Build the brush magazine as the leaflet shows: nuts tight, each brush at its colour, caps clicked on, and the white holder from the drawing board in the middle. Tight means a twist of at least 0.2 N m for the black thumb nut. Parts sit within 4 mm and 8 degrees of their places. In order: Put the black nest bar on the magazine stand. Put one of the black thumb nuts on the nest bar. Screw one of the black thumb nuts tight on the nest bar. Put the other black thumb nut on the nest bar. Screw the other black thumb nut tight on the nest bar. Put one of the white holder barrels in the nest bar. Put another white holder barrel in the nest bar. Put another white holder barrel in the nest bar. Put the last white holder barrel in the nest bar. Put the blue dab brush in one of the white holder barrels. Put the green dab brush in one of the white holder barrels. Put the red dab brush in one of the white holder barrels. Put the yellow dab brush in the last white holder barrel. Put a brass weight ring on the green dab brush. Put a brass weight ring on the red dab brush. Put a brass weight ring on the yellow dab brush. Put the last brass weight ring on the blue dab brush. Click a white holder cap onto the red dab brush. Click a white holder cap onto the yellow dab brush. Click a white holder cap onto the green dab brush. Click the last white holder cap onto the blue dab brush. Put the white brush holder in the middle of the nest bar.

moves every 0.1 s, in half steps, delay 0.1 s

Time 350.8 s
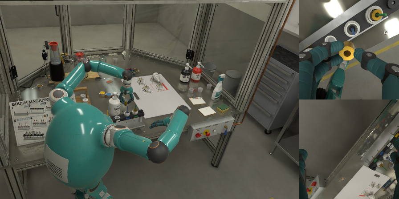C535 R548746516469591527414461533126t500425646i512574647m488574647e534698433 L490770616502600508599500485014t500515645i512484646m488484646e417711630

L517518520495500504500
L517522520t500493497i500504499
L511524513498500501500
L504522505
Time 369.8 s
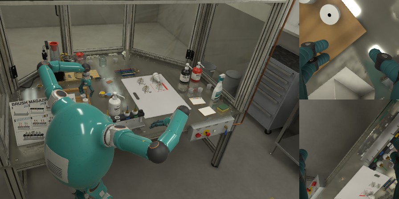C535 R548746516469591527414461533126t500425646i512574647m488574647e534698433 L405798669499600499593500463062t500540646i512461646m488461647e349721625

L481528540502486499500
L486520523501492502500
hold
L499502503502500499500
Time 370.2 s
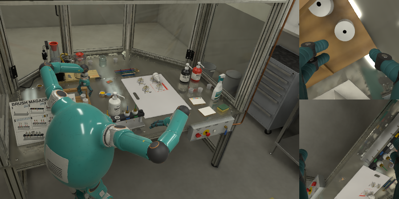C535 R548746516469591527414461533126t500425646i512574647m488574647e534698433 L401803677500600499596500472062t500540646i512461646m488461647e351723627

hold
hold
hold
hold
hold
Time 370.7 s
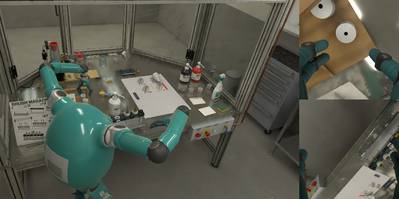C535 R548746516469591527414461533126t500425646i512574647m488574647e534698433 L401803677500600500596500471062t500540646i512461646m488461647e350723627

L499500498
hold
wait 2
L499512504
L499526509
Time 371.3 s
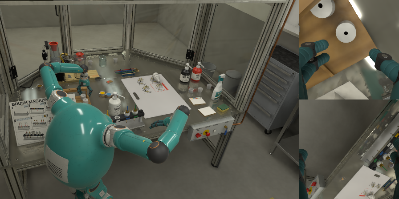C535 R548746516469591527414461533126t500425646i512574647m488574647e534698433 L401804677500600500596500471062t500540646i512461646m488461647e350724627

L499544515
L498554520500498500500
L498556513
L498550507
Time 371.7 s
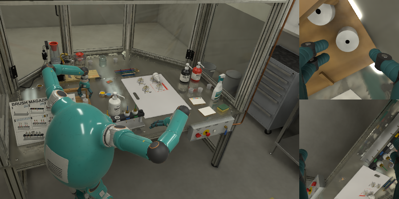C535 R548746516469591527414461533126t500425646i512574647m488574647e534698433 L401814680500600500596500472062t500540646i512461646m488461647e354729629

L498540501
L500532500
L500522500
L500512500t500496500i500504500m500504500
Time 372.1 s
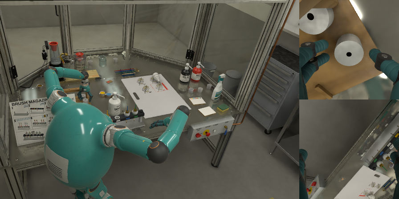C535 R548746516469591527414461533126t500425646i512574647m488574647e534698433 L401822680500600500596500472062t500540646i512461646m488461647e355733630

L500506500t500488500i500512500m500512500
Lt500488500i500512500m500512500
Lt500488500i500512500m500512500
Lt500492498i500506499m500506499
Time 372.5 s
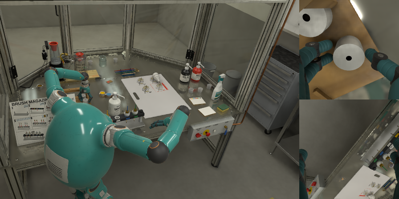C535 R548746516469591527414461533126t500425646i512574647m488574647e534698433 L401823680500600500596500472042t500530646i512471647m488471647e355733630

Lt500481494i500513497m500515496
Lt500470487i500521493m500523492
Lt500476491i500518495m500520494
L500494500t500482494i500514496m500516495
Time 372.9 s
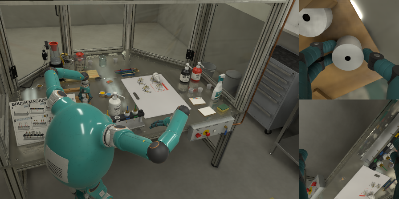C535 R548746516469591527414461533126t500425646i512574647m488574647e534698433 L401823680500600500596500472036t500526645i512473646m488472647e355733630

L500484500t500483494i500513496
L502466499
L505454494500502500500
L517448474498510501500
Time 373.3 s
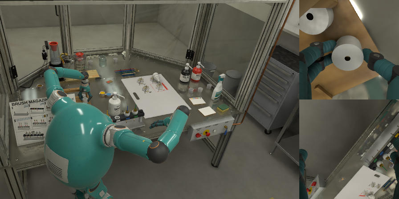C535 R548746516469591527414461533126t500425646i512574647m488574647e534698433 L401818680500600500596500472037t500527645i512474646m488472647e354730629

L530450450496518501500
L542450434496526501500
L548452426496528501500
L551454423496530501500t500480493i500515496m500517495
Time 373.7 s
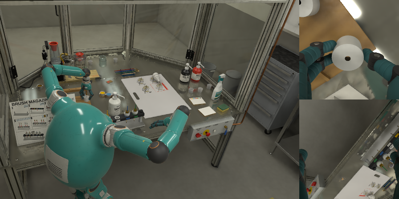C535 R548746516469591527414461533126t500425646i512574647m488574647e534698433 L408807669499600498591500458037t500527645i512474646m488473646e351724627

L552454420496530501500t500477492i500517495m500520494e506476500
L550454421496528501500t500474490i500519494m500522493e511476503
L551454423496528501500t500473489i500520493m500523492
L551454423496530499500t500476491i500518494m500521493
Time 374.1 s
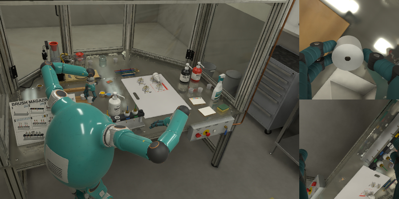C535 R548746516469591527414461533126t500425646i512574647m488574647e534698433 L419797652498600497579500439036t500526645i512474646m488473646e354720628

L550454421496530499500t500479492i500516495m500518494
L550454421497532499500t500482494i500513496m500516495
L550454421499532498500
L551454423501530497500
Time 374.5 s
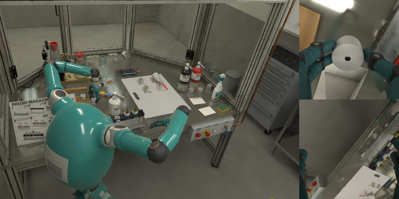C535 R548746516469591527414461533126t500425646i512574647m488574647e534698433 L431787634498600496563498422036t500527645i512474646m488473646e359717630

L550454421501530497500i500514496e546478513
L550454421501532497500m500517495
L549456423502532499500t500481494
L545462431502528499500
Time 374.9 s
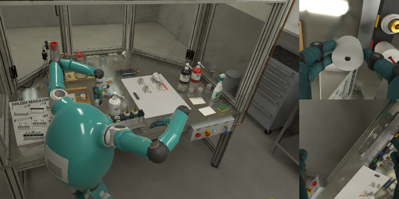C535 R548746516469591527414461533126t500425646i512574647m488574647e534698433 L442776617499600499542499409036t500527645i512474646m488472646e371713633

L538466442501522497500
L527476460501516497500
L515486476500510500500
L507494489
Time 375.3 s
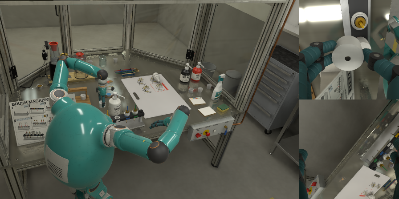C535 R549746516469591527414461533126t500425646i512574647m488574647e534698433 L449770606500600500529500404036t500527645i512474646m488473646e380711634

hold
hold
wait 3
L501498502
hold
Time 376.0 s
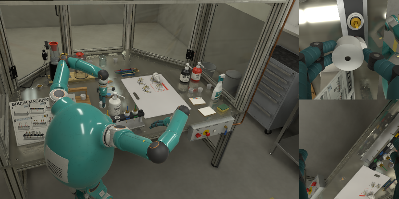C535 R548746516469591527414461533126t500425646i512574647m488574647e534698433 L450770605499600500527500404036t500527645i512474646m488473646e381710634

hold
hold
L512504498
L525510494
